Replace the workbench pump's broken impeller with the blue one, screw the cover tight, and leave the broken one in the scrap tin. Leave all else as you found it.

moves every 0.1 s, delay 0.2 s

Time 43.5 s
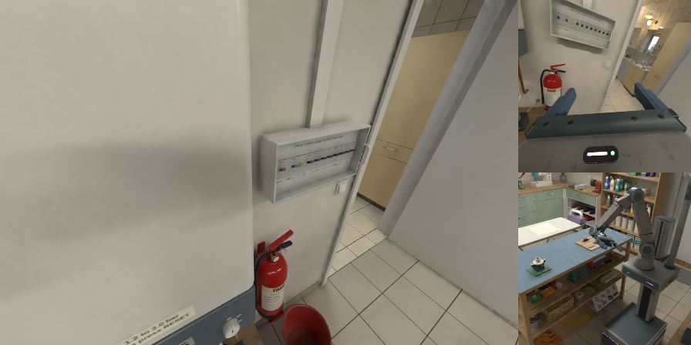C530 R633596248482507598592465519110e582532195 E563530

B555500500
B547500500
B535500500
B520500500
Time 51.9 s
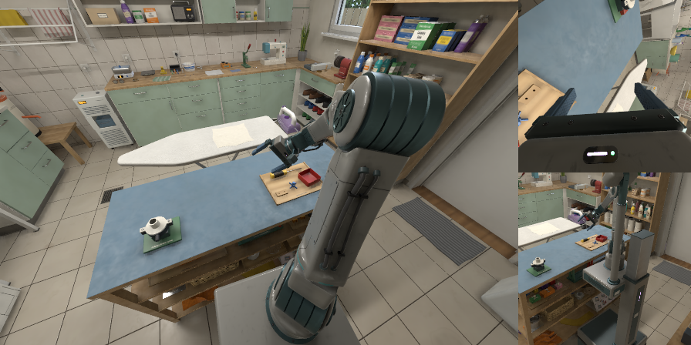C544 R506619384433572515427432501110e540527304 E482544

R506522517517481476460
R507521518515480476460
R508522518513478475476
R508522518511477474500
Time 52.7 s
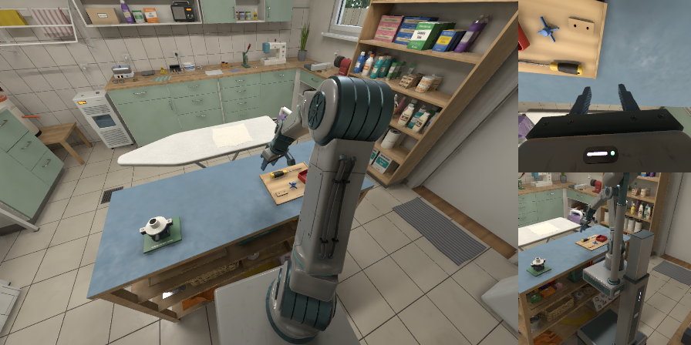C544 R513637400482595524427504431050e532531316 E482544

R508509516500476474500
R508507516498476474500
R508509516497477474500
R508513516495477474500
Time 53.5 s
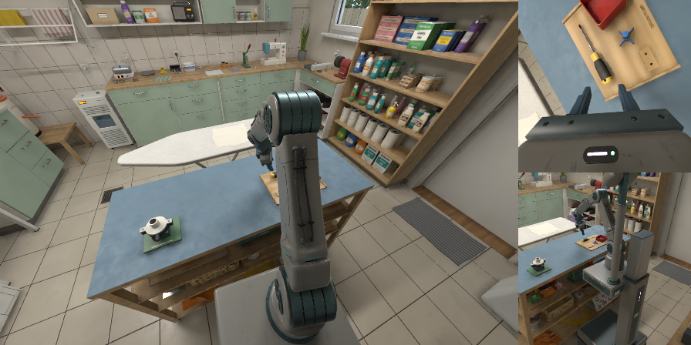C544 R519648414536590524506524403050e514544334 E482544

R505524511492485481500
R504516508494490487500
R503508504497494493500
R501503501499498497500
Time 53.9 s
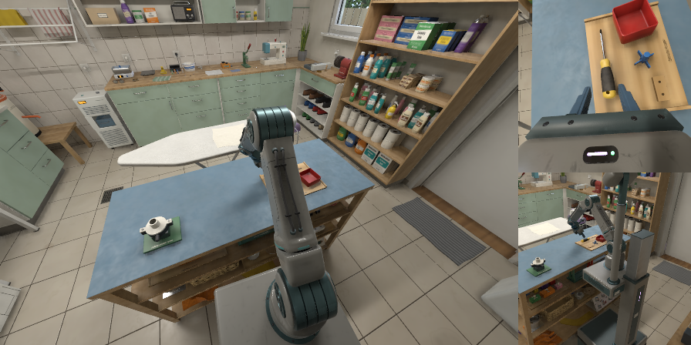C544 R522659420557579524535504406050e506556343 E482544

hold
hold
R501500500500500500500
hold
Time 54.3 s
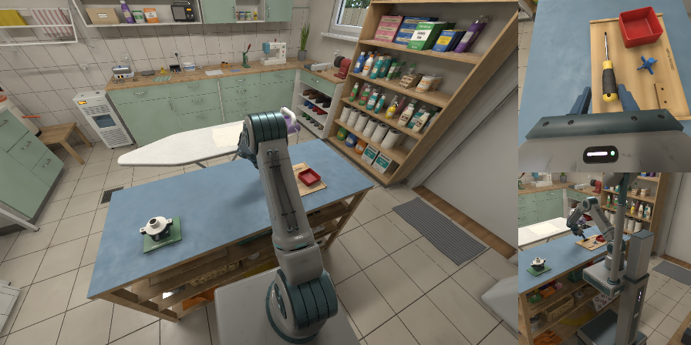C544 R522661421559577525538500408050e505557344 E482544

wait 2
R502503499
R505508497
R508514497500501500500
R509518498
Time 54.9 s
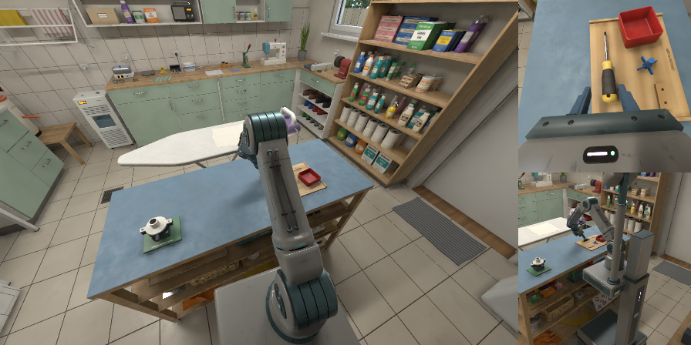C544 R523662420559577525539500408050e505557344 E482544

R508519500500501500500
R506518500
R504513501
R502508501
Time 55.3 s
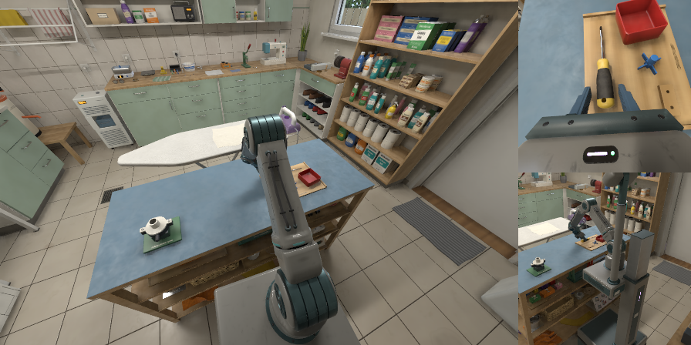C544 R527670420560577524537500407050e504561347 E482544

R501504501
R501501500
R501501500500500500460
R501501500500500500460
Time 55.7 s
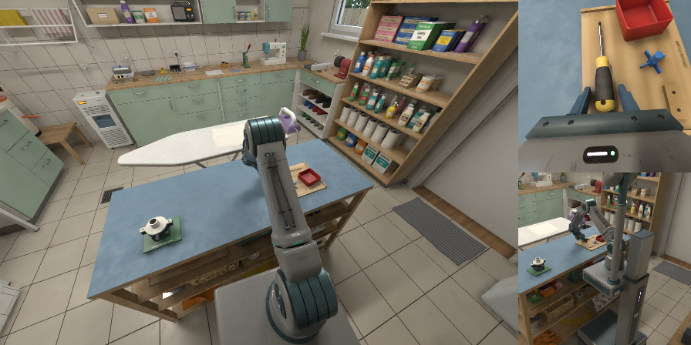C544 R527672420560577524537500407050e504563348 E482544

R500501500500500500460
R500501500500500500490
R500501500500500501490
R500501500500500501490
hold
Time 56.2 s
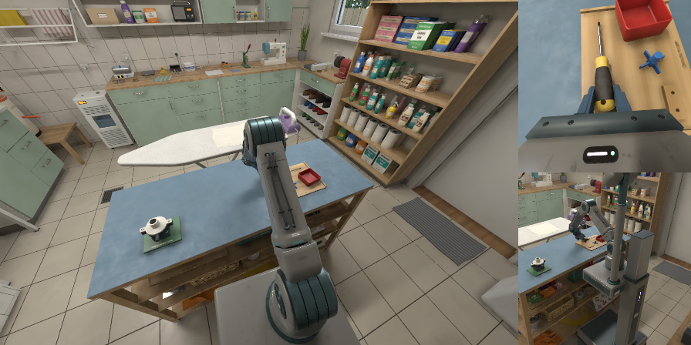C544 R527672420560576524537500407033e504563348 E482544

hold
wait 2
R500498500
R500495500499500501500
R500488500498500504500
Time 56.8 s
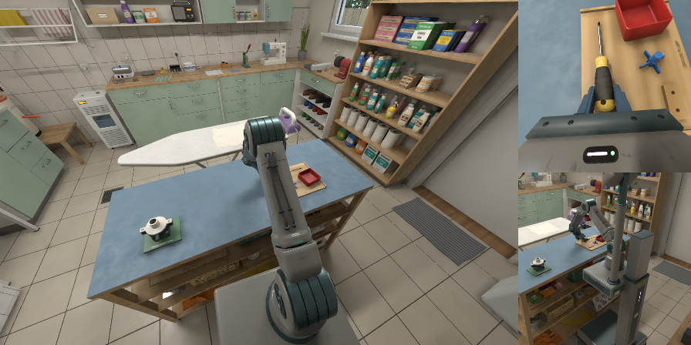C544 R527672420559577524537500407033e504562348 E482544

R500483500497500507500
R500478500496500511500
R500474500495500514500
R499473500494500516500
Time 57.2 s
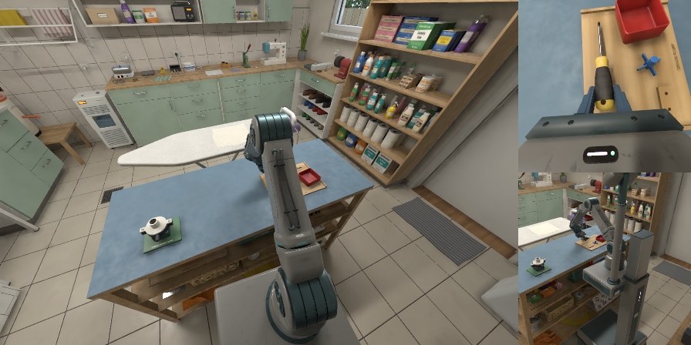C544 R527665420551583520537500407033e512557346 E482544

R499474500493500516500
R499474500493500517500
R498474500493500518500
R499475500493500518500
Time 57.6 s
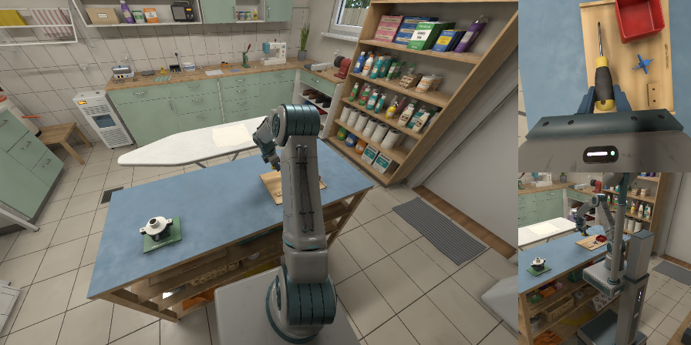C544 R527654420530595512537500407033e526551342 E482544

R499476500493500518500
R499478499493500517500
R499480499493500517500
R499481500493499517500
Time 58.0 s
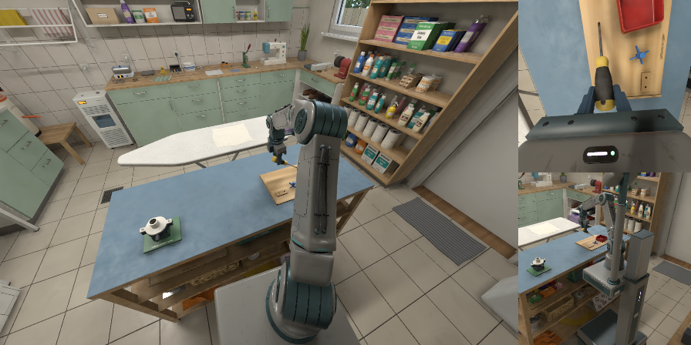C544 R526644420504600502537500407033e539550340 E482544

R499481500493499518500
R499483499492500518500
R499485499493501517500
R499487500493500517500
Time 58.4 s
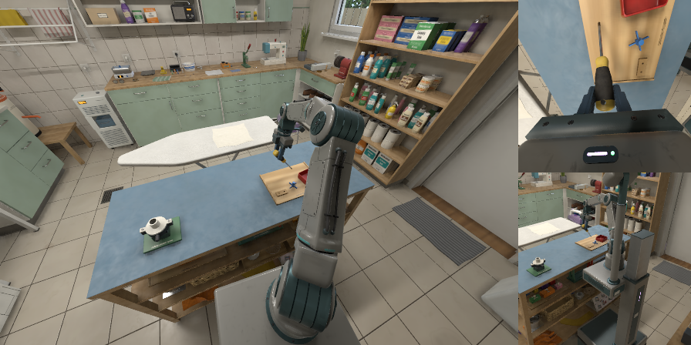C544 R525635420475596490537500407032e549554341 E482544

R499488500493500517500
R500490500493500518500
R500492499493500518500
R501495500493500517500
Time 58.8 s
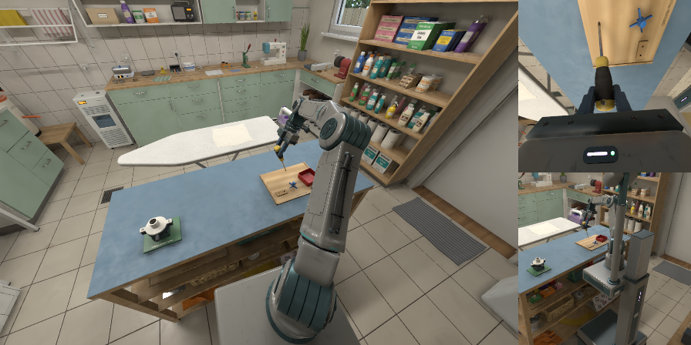C544 R525631419455587482537500407032e557562345 E482544

R503499501493500517500
R504503501493500516500
R505506502494500514500
R504507501496500509500
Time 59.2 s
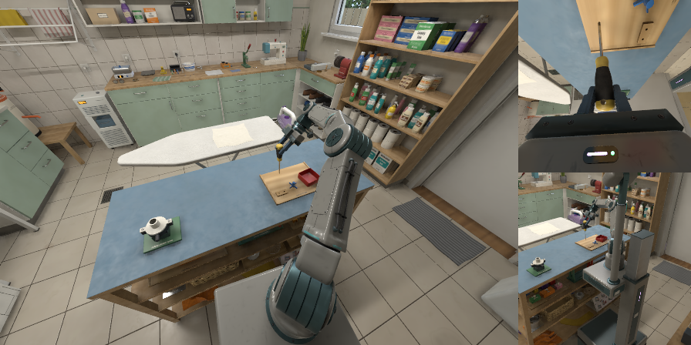C544 R526630420435571474537500407032e563573349 E482544

R502507501498500506500
R501505500
R501504500
hold
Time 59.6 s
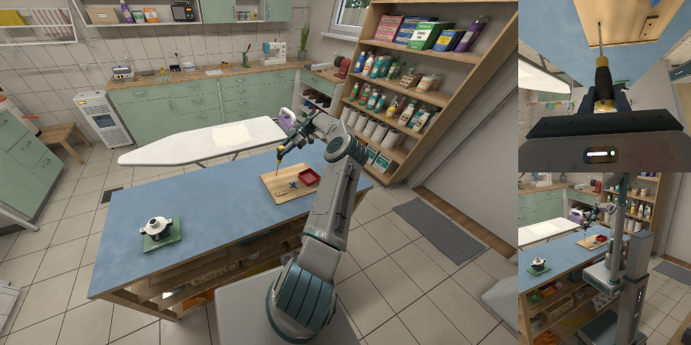C544 R527633420428563471537500407032e566580351 E482544

hold
R499503500500500499505
R499504500
hold
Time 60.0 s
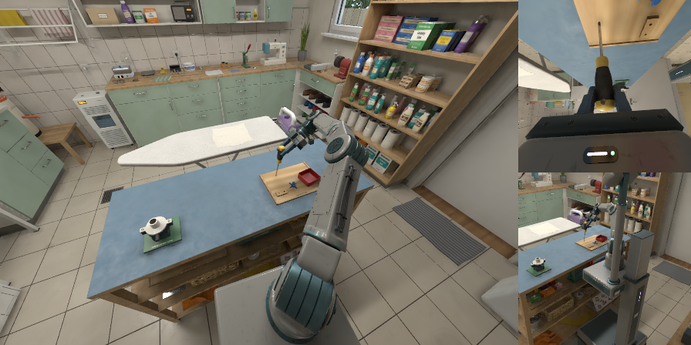C544 R527633420428563471537501407033e566580351 E482544

hold
R500504500500500498500
R500505500501500495500
R500505500502500493500
R500505501504500490505
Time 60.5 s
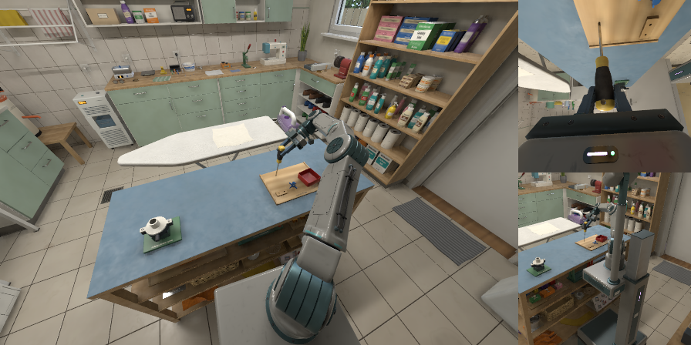C544 R527633420429564472537500407033e565579351 E482544

R501506501505500487500
R501506501506500486500
R500507501505500486500
R500507501505501486500
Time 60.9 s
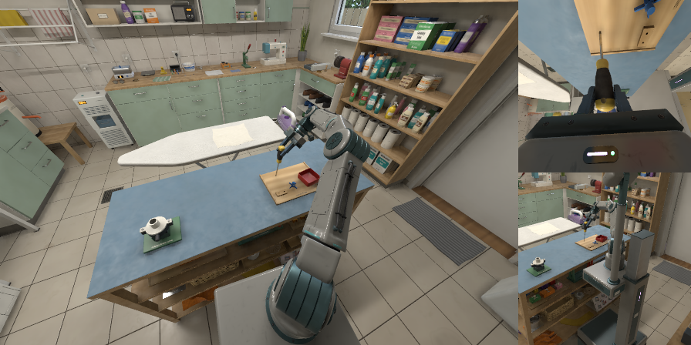C544 R528633421440576476538500407033e562572349 E482544

R501507501505501486500
R502507501505500486500
R502507501505500486500
R502507500505500485500
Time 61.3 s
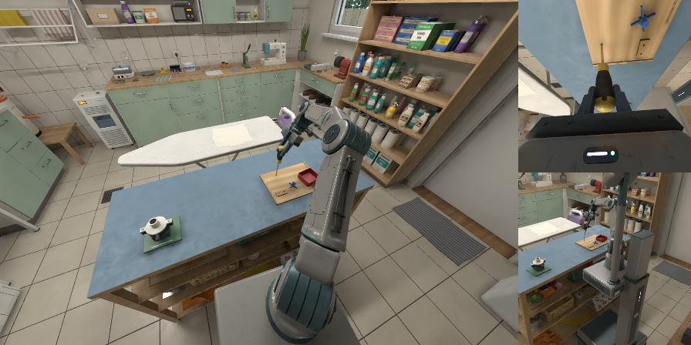C544 R528634421456588483537501407032e558564346 E482544

R502507500505500485505
R502507500505500485500
R503507501505500485500
R502507500505500486500
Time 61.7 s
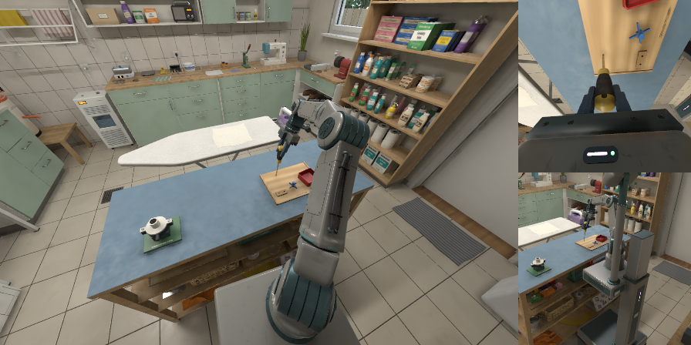C544 R528634421472595490537501407032e552557343 E482544

R502507500504500487505
R503507500503500489500
R503507501502500491500
hold
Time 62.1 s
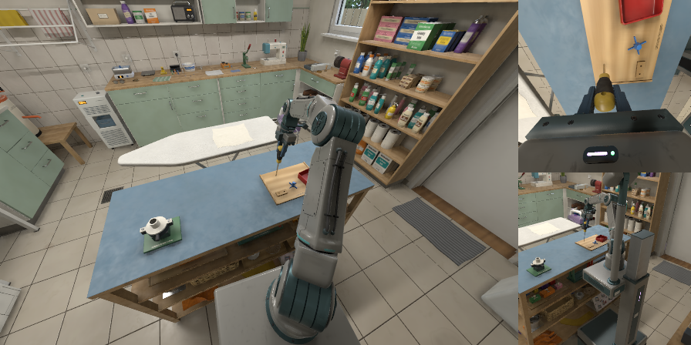C544 R529634422488599496537501407032e546552341 E482544

R501507500500500497500
hold
R501506499500500498500
hold
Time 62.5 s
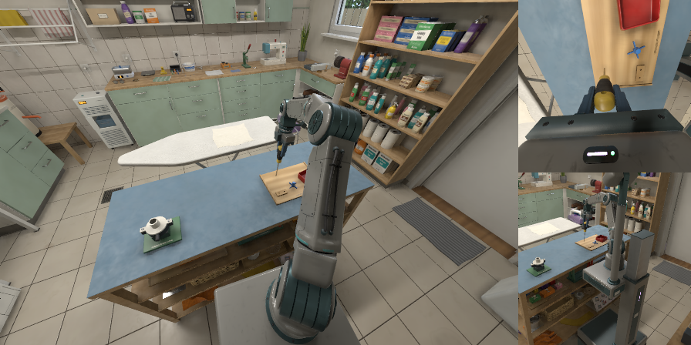C544 R529635422492600497537501407032e544551340 E482544

hold
R502507500499500499490
hold
hold
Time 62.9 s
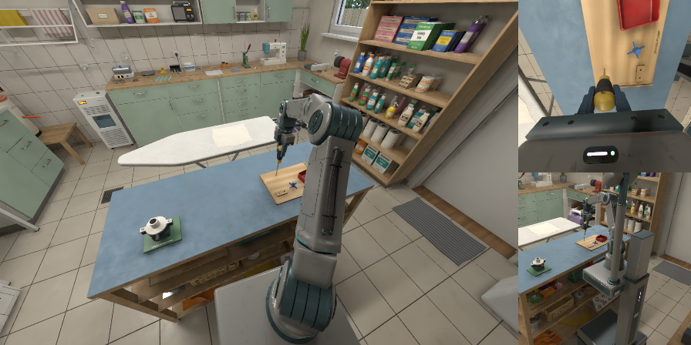C544 R529635422492600498537501407031e544551340 E482544

R501506499500500498500
hold
hold
hold
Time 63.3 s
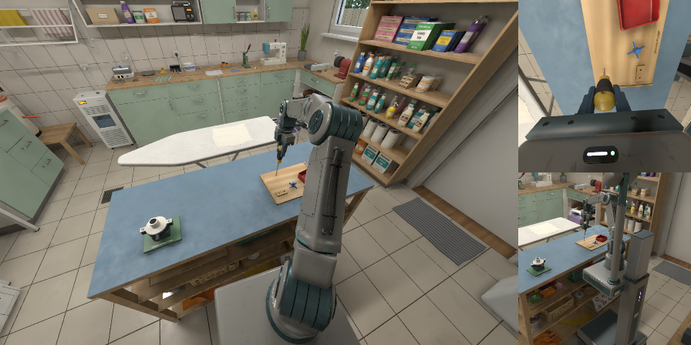C544 R529635422492600498537501407031e544551340 E482544

hold
R501503500
R501498500
R497487499499503499500
R492475498499506499500
R484466496500511499500
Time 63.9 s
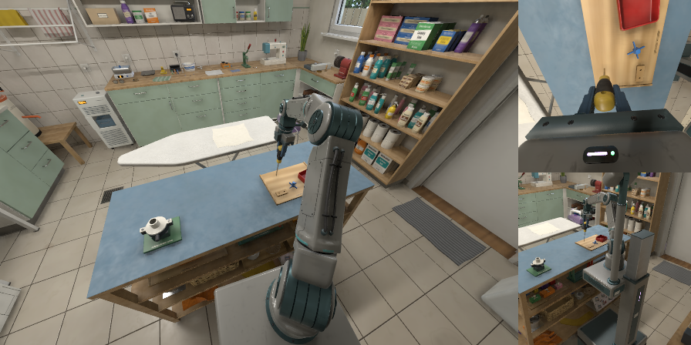C544 R529634421493600497537500407031e543550339 E482544

R477463494499516499500
R470461492498520499500
R466463491498524499500
R462469489498527499500
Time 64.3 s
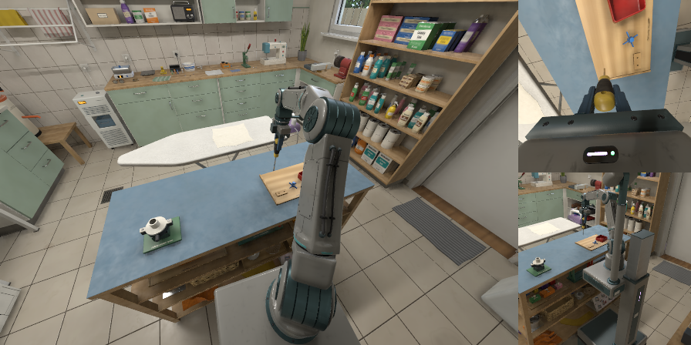C544 R522619419494600497518499402031e537545335 E482544

R459477487498529499500
R455487484498533498500
R452494481498535498500
R452499479498536499500
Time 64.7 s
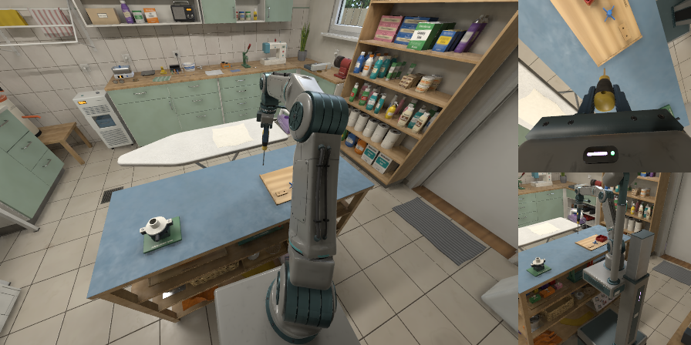C544 R505607415495600498477497403031e527540330 E482544

R453500479498537499500
R453500477498538499500
R452500474498538498500
R453499473499538498500
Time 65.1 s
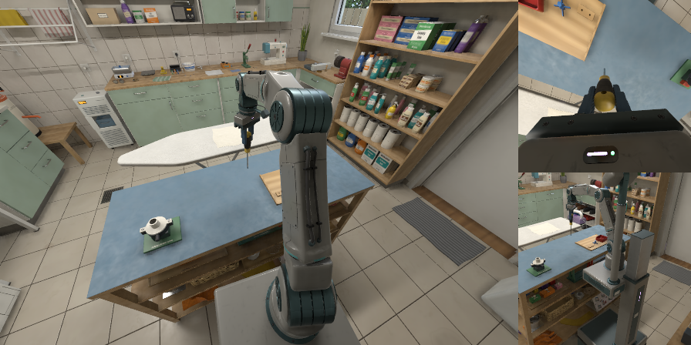C544 R484607406496600498430496429031e516537325 E482544

R455499472499537499500
R457500471499537499500
R458500469499538499500
R457499467499539499500
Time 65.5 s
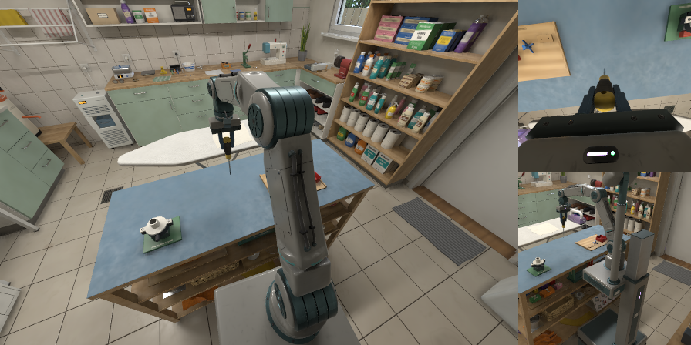C544 R465607394497600498403497477031e507535319 E482544

R458499465499539499500
R459499464499538499500
R461500464499538499500
R462500462499539499500
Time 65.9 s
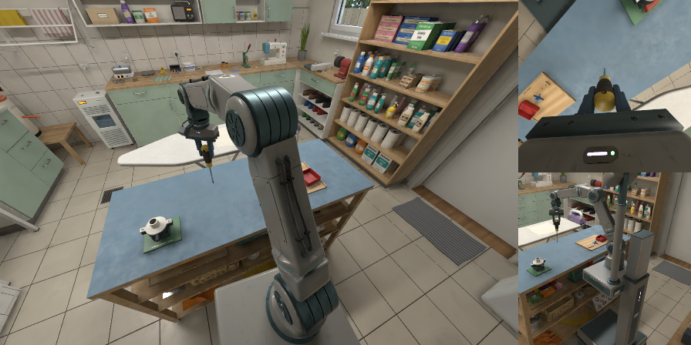C544 R446607380499600499406499533031e499533311 E482544

R463500461499539499500
R465499460500538499500
R466499460500538499500
R467500459500539499500
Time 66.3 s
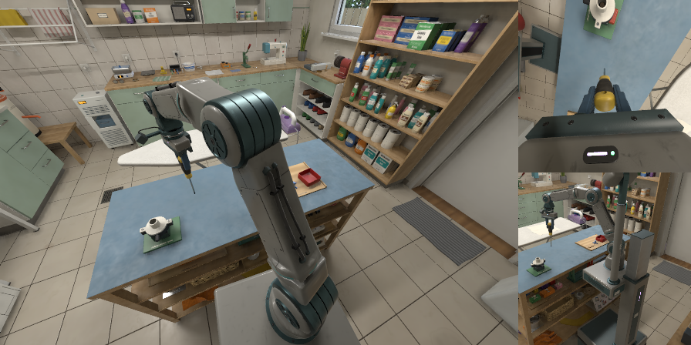C544 R430607364500600499439501579031e492533304 E482544

R469501459500538499500
R474503464500532499500
R480506471500525499500
R488508482500517499500
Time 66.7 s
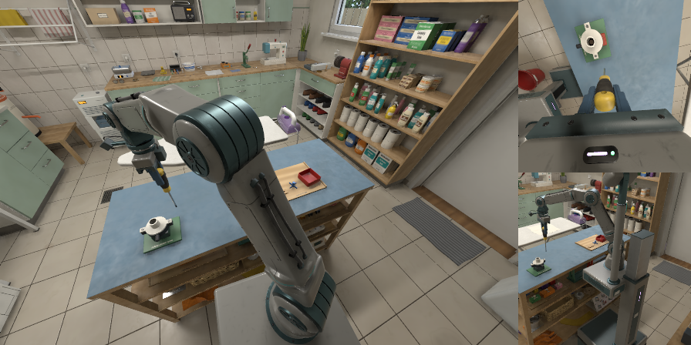C544 R416607347501600499489501599031e486533297 E482544

R493508490500510500500
R498505496
R500503499
R500501500500500500500
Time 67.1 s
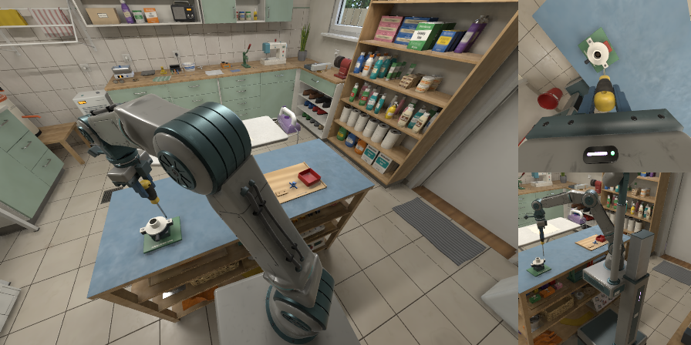C544 R411610340502600499512500599031e483534295 E482544

hold
hold
hold
hold
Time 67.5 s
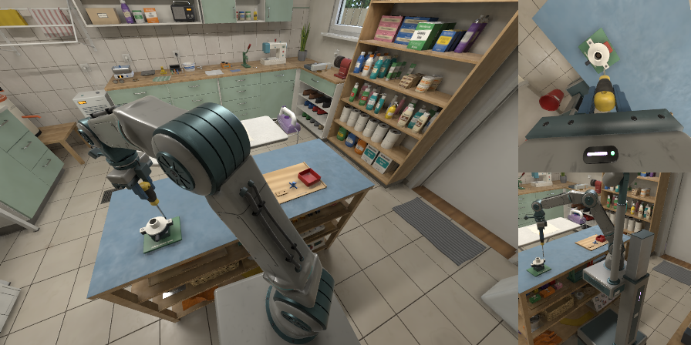C544 R411611340501600499512500599031e483534295 E482544

R501502502
R501505503
R501508504
R500510503
R500509502
R500508501
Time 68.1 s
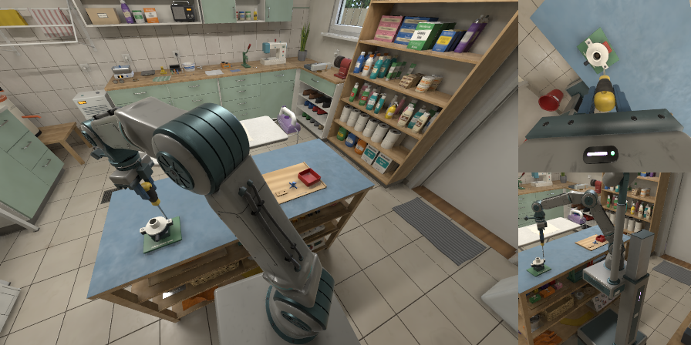C544 R411614341502600499512500599031e482535296 E482544

R500506500
R500505499
R501505500
R501506500
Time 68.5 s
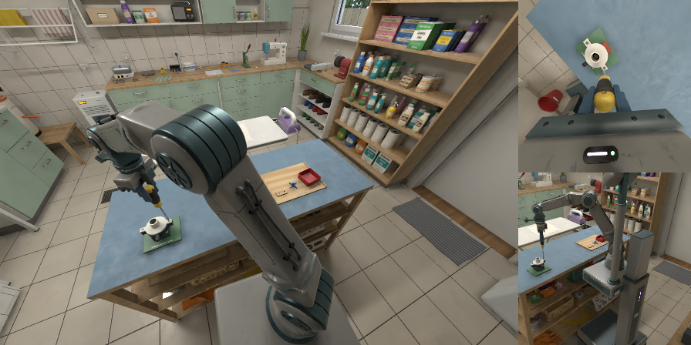C544 R411616341501600499512500599031e482535296 E482544

hold
hold
R500506501500478499500e501502508
R500506501500455499500
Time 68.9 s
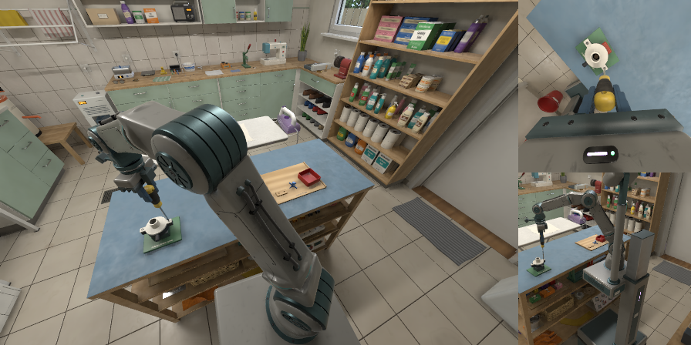C544 R411617341501600500512500599031e482535296 E482544

R500506501500445499500
R500506501500444500500
R501505501500444500500
R501505501500444500500
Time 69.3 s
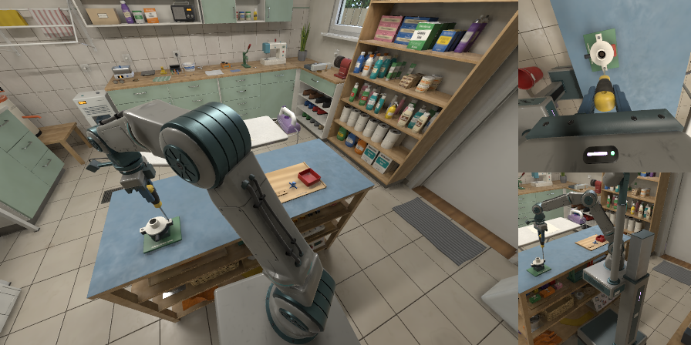C544 R411617341501600500452500588031e484535300 E482544

R500505501501444500500
R500505501501444500500
R500505501501444500500
R500505501500444500500
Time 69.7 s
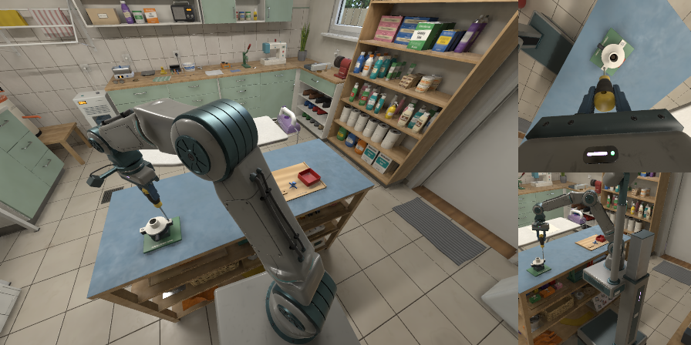C544 R411617341500600501403500524031e486535304 E482544

R500504501501444500500
R500504501501447500500
R500504501501466500500
hold
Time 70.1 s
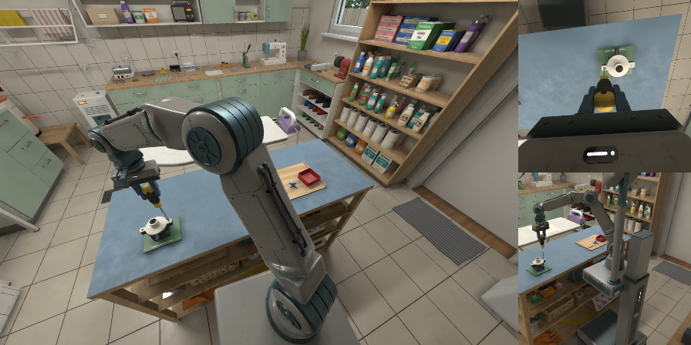C544 R411617341499600501416500446031e489535307 E482544

hold
hold
R500505501500477500500
R500505500500454500500
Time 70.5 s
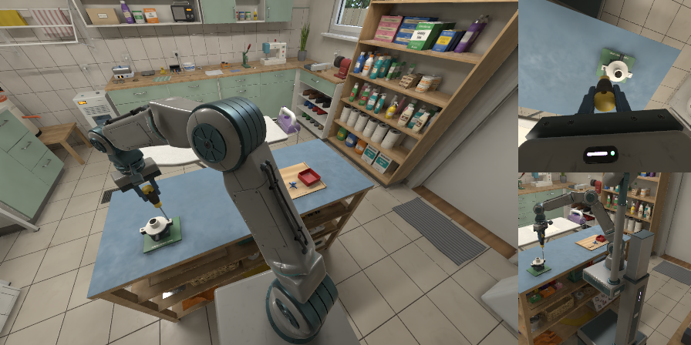C544 R411617341499600501428500430031e489535308 E482544

R501505500500445500500
R501505499500444501500e507505515
R501505500500444501500e507506517
R500505500500444500500
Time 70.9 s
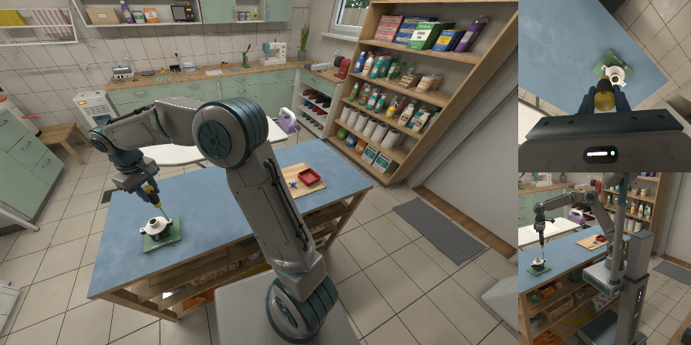C544 R411617341498600500483500401031e491537312 E482544

R500505500500444500500
R500505500500444500500
R501505500500444500500
R501505500499444500500
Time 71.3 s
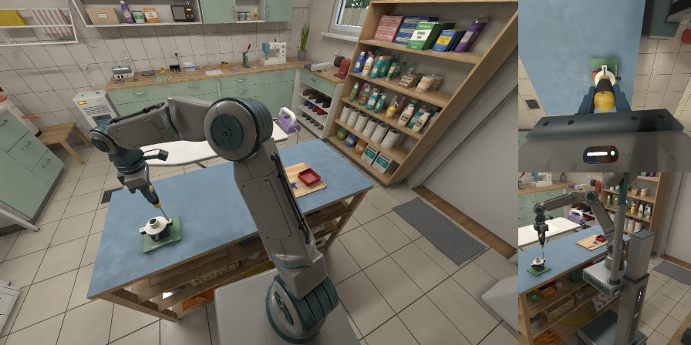C544 R411617341499600499561500420031e494539318 E482544

R501505500499444500500
R501504500499448500500
R501504500499467500500
R501504500499487500500
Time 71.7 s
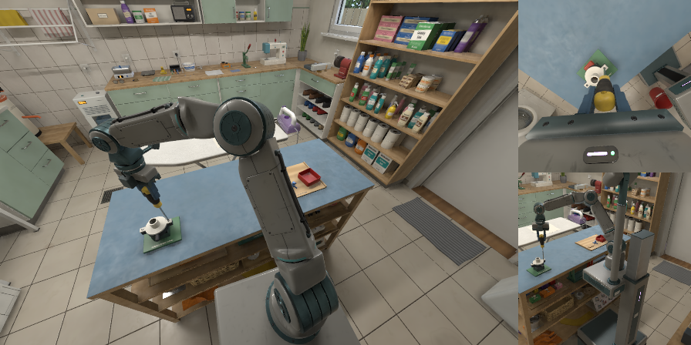C544 R411617341500600499599500490031e495542324 E482544

hold
hold
R499498500
R499493500499504499500
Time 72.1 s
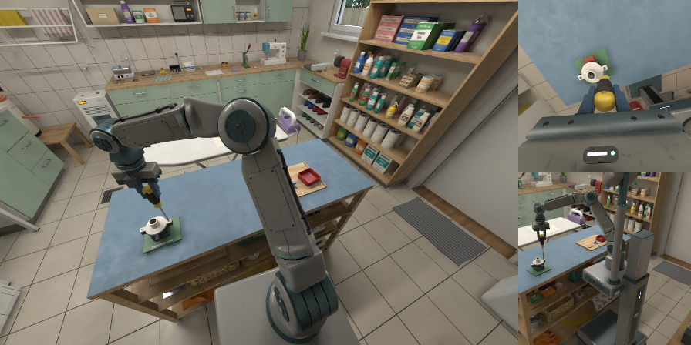C544 R411617341499600499600501509031e496542325 E482544

R499493500499524499500
R500496500500547499500
R500499500501558499500e498491486
R500500500500560500500
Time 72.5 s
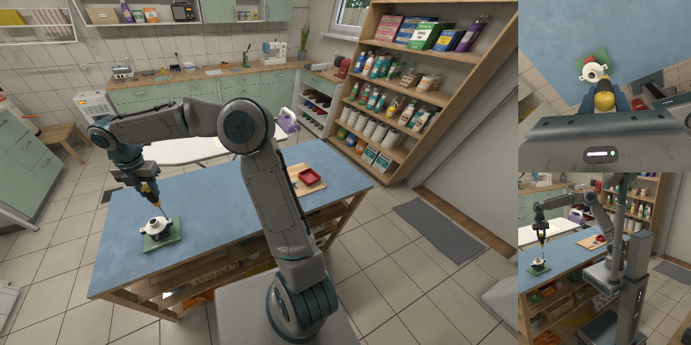C544 R411615341500600498599500485031e495541322 E482544

R501500500500560500500
R500500500500560499500
R500499499500560499500
R500500500499560499500
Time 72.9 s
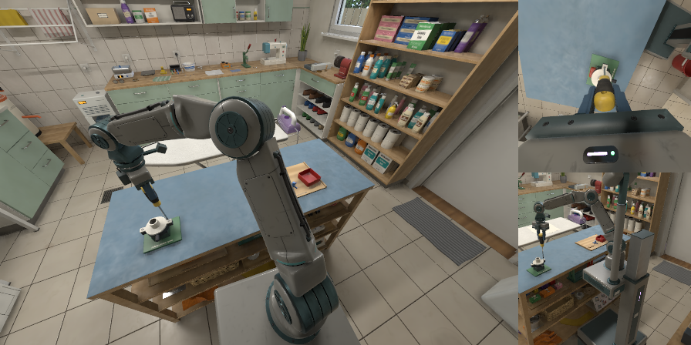C544 R411615341499600499551500414031e493538315 E482544

R501500500499560500500
R500500501500561500500
R500499500500561499500
R500500500500560499500
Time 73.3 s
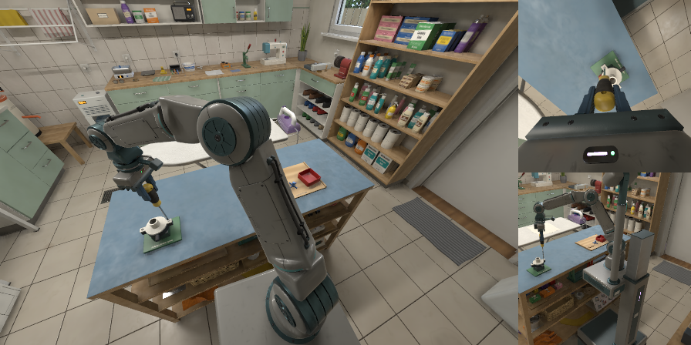C544 R411615341499600500465500406031e491535309 E482544

R501500500500560499500
R501500500500560500500
R500499500500560500500
R500500500500560500500
